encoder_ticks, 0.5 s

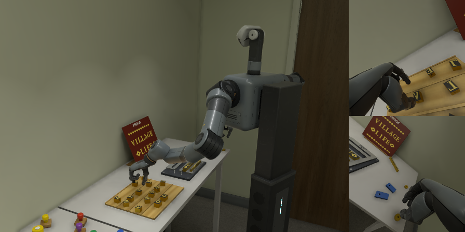R joints 16 91 -63 120 18 -18 60, 458 -313 926, 2 0 -100, 92 40 2, 16, tips 17 31 124, 25 63 125, 6 63 125, -13 41 67. L joints -42 51 -6 119 -3 -49 78, 336 472 879, 3 2 -100, -77 -64 -3, 20, tips 17 -21 124, 26 -72 125, 6 -44 75, -13 -40 66. Torso joints 789. Base. Camera -854 1256 1613, 73 -62 -27, -64 -77 2
2233,3087,1327,3411,2248,1848,2729,16,17,31,124,25,63,125,6,63,125,-13,41,67,1569,2624,1985,3398,2010,1491,2934,20,17,-21,124,26,-72,125,6,-44,75,-13,-40,66,789,0,0,2048

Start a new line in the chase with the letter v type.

2233,3087,1326,3411,2248,1847,2729,16,17,31,124,25,63,125,6,63,125,-13,40,66,1599,2576,1953,3326,1957,1532,2944,20,17,-21,124,26,-72,125,6,-44,75,-13,-40,66,789,0,0,2048
